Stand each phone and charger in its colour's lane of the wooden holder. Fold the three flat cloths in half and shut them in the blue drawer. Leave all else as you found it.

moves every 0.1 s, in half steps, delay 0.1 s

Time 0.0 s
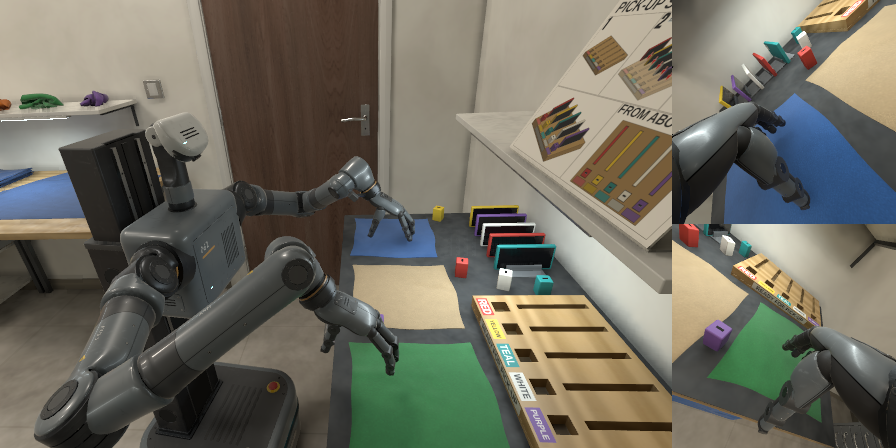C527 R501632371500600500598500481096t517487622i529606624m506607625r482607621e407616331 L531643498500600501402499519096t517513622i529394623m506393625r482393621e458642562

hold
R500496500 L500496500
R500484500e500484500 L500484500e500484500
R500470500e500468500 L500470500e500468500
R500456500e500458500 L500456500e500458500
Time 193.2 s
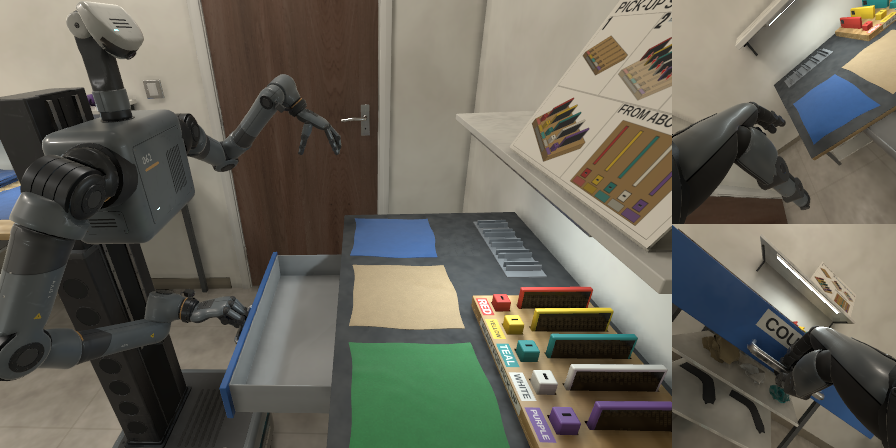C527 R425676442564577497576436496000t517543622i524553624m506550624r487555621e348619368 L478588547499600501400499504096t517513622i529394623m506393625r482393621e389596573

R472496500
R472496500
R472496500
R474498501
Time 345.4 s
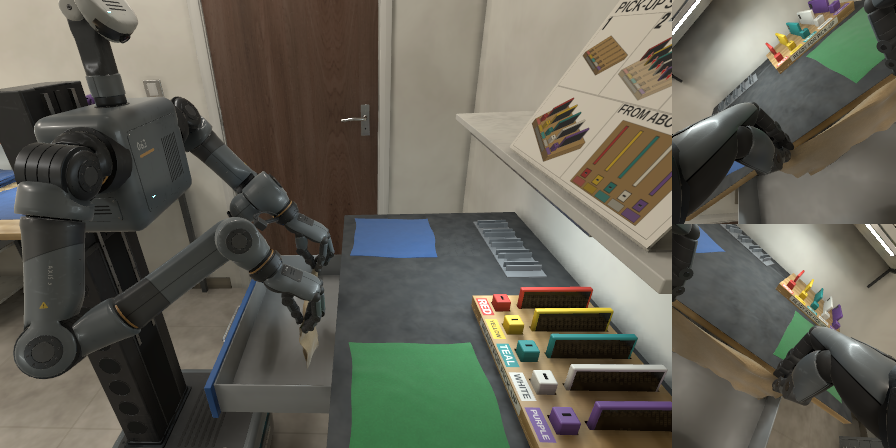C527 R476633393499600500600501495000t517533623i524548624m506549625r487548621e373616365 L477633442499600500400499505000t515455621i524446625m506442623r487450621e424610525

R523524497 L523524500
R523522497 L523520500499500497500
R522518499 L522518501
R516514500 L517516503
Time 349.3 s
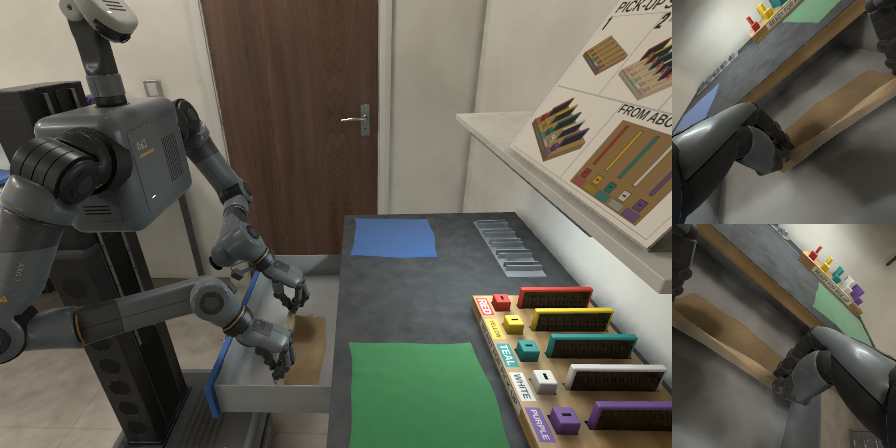C527 R456664394501600500600499495000t517533623i524548624m506549625r487548621e345611370 L457664442500600499400500505000t515455621i524446625m506442623r487450621e408617531

R479518500 L478520501
R479522500 L480520502
R479522500 L482520503
R484520500 L483520502
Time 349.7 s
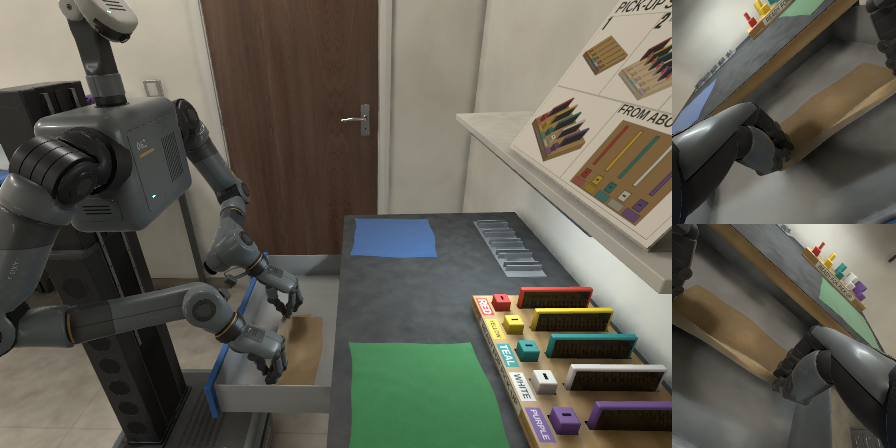C527 R451668394501600500600499495000t517533623i524548624m506549625r487548621e341610372 L452668442500600499400500505000t515455621i524446625m506442623r487450621e405618532

R487518499 L486520501
R489516498 L490516501
R492512498 L495510501
L496504502
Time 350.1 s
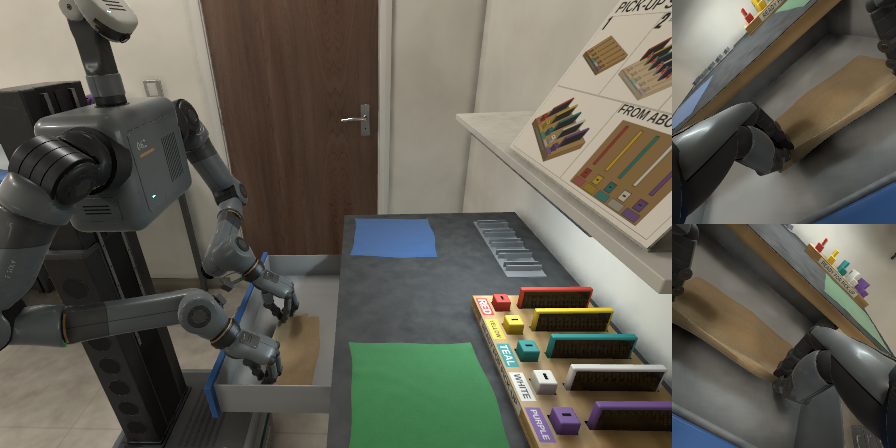C527 R449672394501600500600499495000t517533623i524548624m506549625r487548621e339609373 L450672442500600499400500505000t515455621i524446625m506442623r487450621e404618532

L499502502
hold
hold
R498500499t504533486 L497500501t506475487
R496500500t502524492i499490495m500496497r500505501 L495500501t504485493i499513494m500502499r500495500
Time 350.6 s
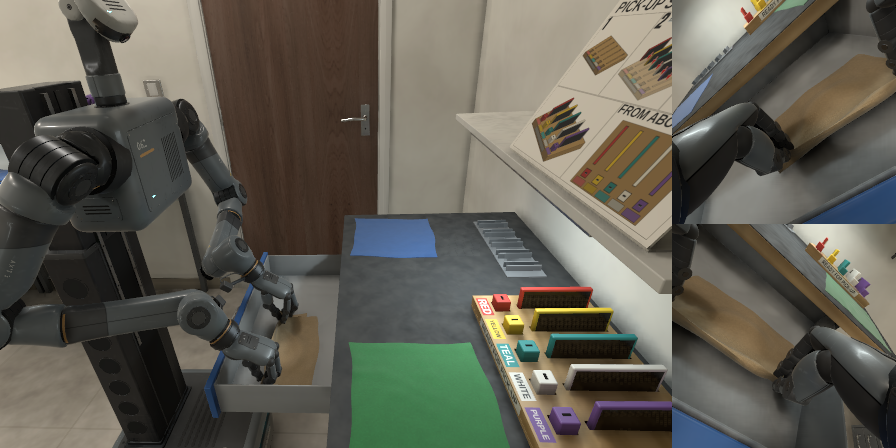C527 R449672394501600500600499495000t517533623i524548624m506549625r487548621e339609373 L450672442500600499400500505000t515455621i524446625m506442623r487450621e403618532

R494500499t500506498i501509501m500510500r499510500 L494500503t502505500i500497498m500494500r499487501
R494500499t499492500i502518500m500516500r498519500 L495500501t502519502i501486500m500489501r498483500
R494500499t499488500i502518500 L493500500t502522503i502484500m500489502
R493500500i501516500m500513500 L493500500t501519502i501487500r499492499
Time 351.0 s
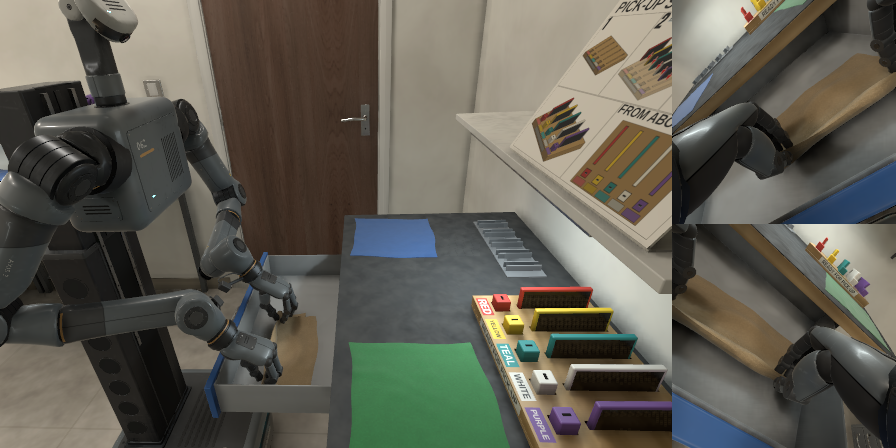C527 R447672394501600500600499495016t517530623i525563625m506563625r486564621e338608373 L448672443500600499400500505018t517469623i525435625m506433624r486434621e402618532

R493500500t500494501i501507500m500507500r500505500 L493500500t500508501i500495500m500498501
R493500500i500502500m500504500r500503500 L493498500t500501501r500498500
R493500500 L494498499t500499500i500501500
R493498500i500499500 L494500499
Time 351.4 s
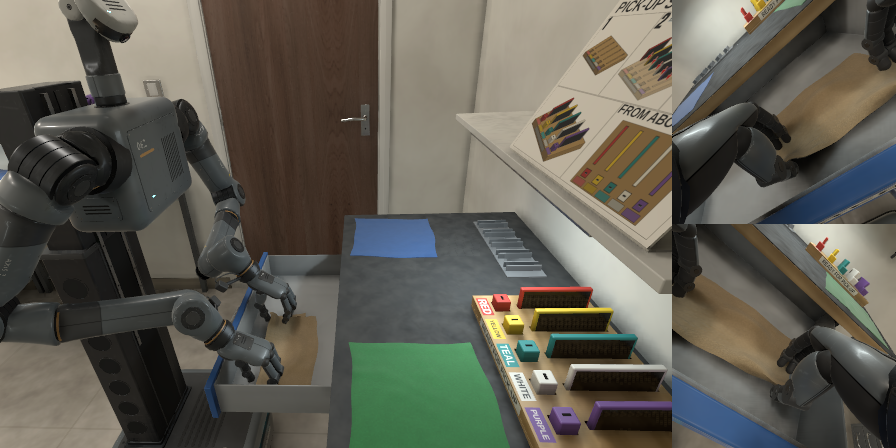C527 R446672394501600500600499495029t517524624i526570625m506569625r485569621e336607373 L447672443500600499400500505029t517476624i526430625m506431625r485431621e402618532

R495494501 L496496500
R497490501 L495490501e506498501
R497486501 L497486501
R497482501 L498482499
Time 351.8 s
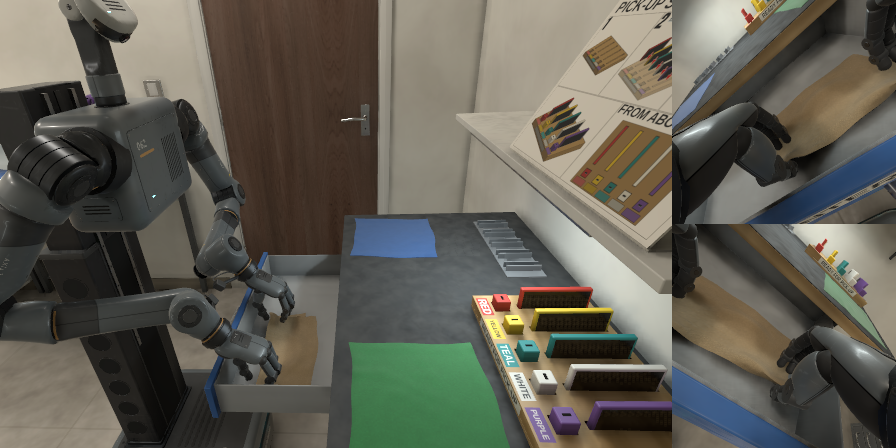C527 R445670395501600500600499495029t517524624i526569625m506569625r485569621e335607373 L446670443500600499400500505028t517476623i526431625m506431625r485431621e402618533

R498478499 L498476499
R500474500 L497474501
R500472500 L500472500
R500474500 L502474501
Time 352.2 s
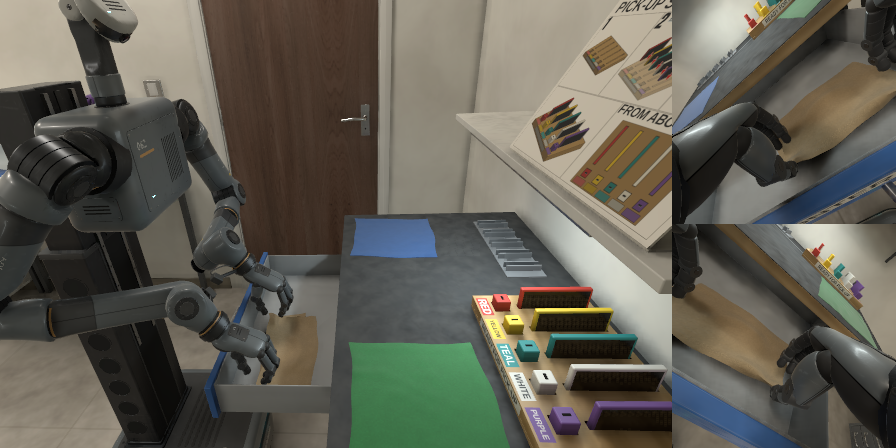C527 R445665394501600500600499495029t517524624i526569625m506569625r485569621e334606372 L445665443500600499400500505028t517476623i526431625m506431625r485431621e402618533

R500484500 L500484500
hold
hold
hold
R505490503t500496500i500505500m500504500r500505500 L508490502t500505500i500496500m500495499r500495500
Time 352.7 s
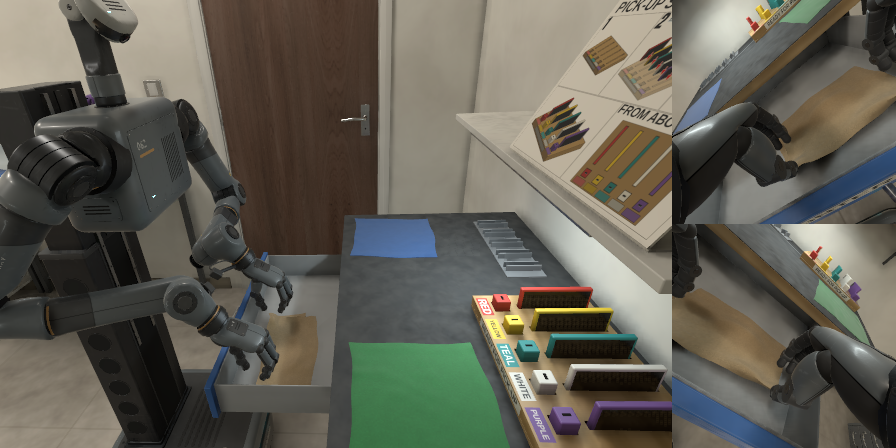C527 R445663394501600500600499495029t517524624i526569625m506569625r485569621e334605371 L446663443500600499400500505028t517476623i526431625m506431625r485431621e402618533

R512478507 L516478505503500499500
R522466510m500504500 L525466510m500496500
R527460513501500503500r500501500 L530462513
R532464521 L535464520e522488515
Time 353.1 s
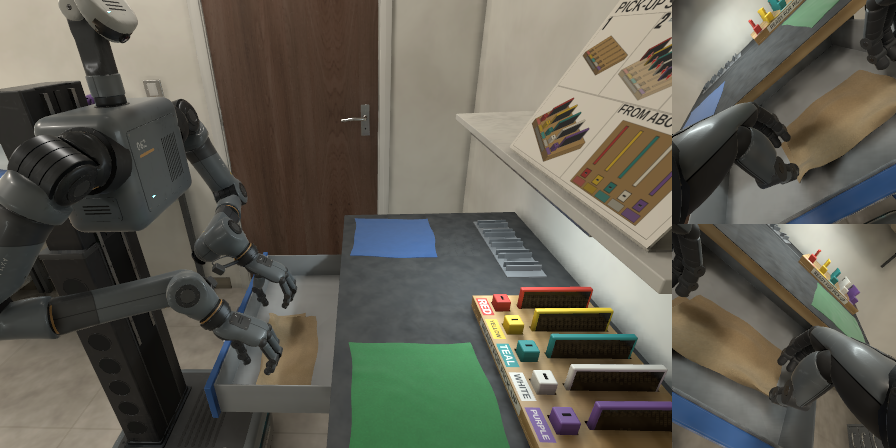C527 R448657396501600500600499495037t517521624i526574625m506573625r485574621e339608371 L449657445500600501400500505037t517480623i526427625m506426624r485426621e405617534

R538470526 L539468525
R539478532 L540476530
R540484535 L541482533
R540486535 L542486536
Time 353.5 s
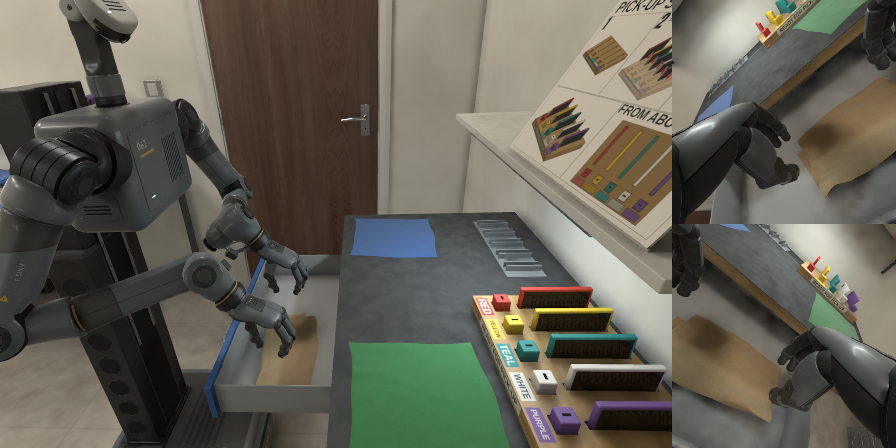C527 R456651402500600500600500495037t517520624i526574625m506574625r485574621e349614372 L458651450500600501400500505037t517480623i526427625m506426625r485426621e408614538

R539488536 L542488536
R539490536 L539488536
R537492535 L537490535
R531492527 L531492530e509482524
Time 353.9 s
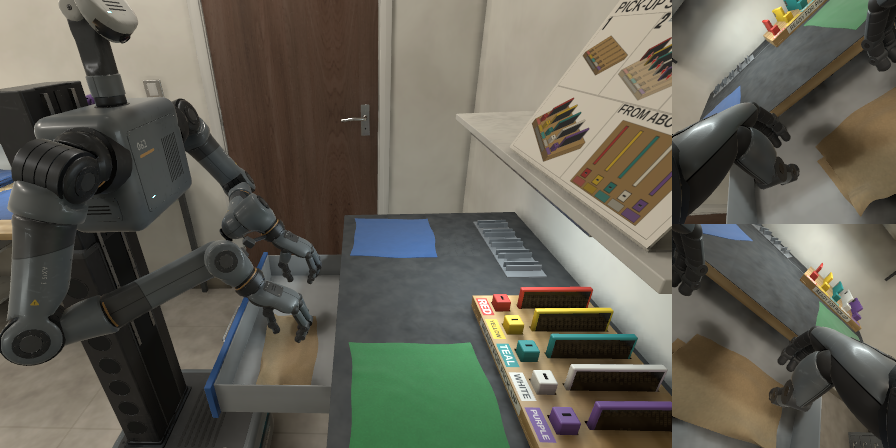C527 R464649410500600500600500495037t517520624i526574625m506574625r485574621e360619376 L466649458500600501400500505037t517480623i526427625m506426625r485426621e409611543

R525492524 L527492525
R520496518 L521494516
R514496512 L514496512
L506498506
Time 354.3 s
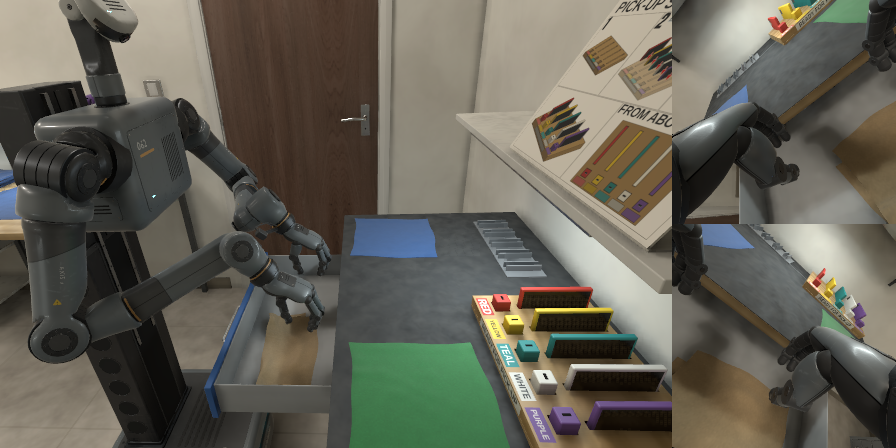C527 R469648414500600500600500495037t517520624i526574625m506574625r485574621e366621379 L472648463500600501400500505037t517480623i526427625m506426625r485426621e411609546

R502498501
hold
hold
R500496500e502494492 L500494500
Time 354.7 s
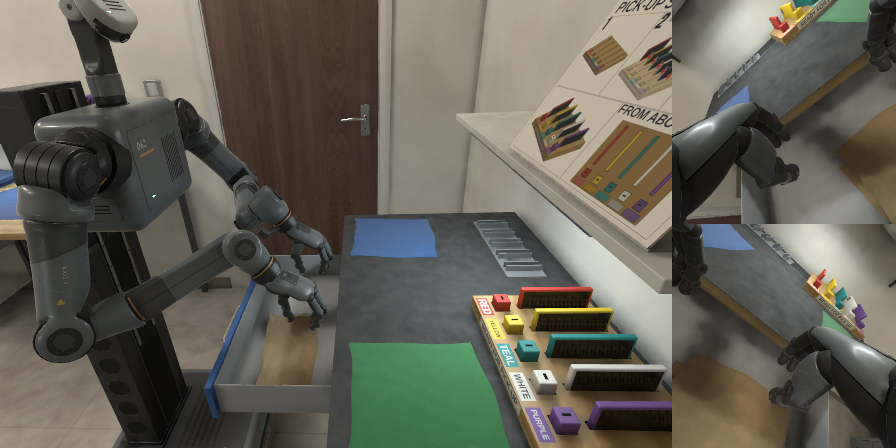C527 R470648415500600500600500495037t517520624i526574625m506574625r485574621e367621379 L472648463500600501400500505037t517480623i526427625m506426625r485426621e411609546

R500482500e502480492 L500482500e499482502
R500466500e502466497 L500466500e499466502
R500458500e500458500 L500456500e499458502
R500460500e499458502 L500460500e499456502
